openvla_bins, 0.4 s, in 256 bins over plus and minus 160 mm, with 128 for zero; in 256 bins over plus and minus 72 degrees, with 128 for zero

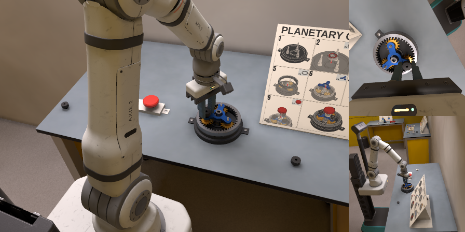R 96 -14 911, 7 71 70, -81 45 -38, 23. Camera 710, -7 -71 -70

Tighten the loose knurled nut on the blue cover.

128 128 128 134 185 184 77
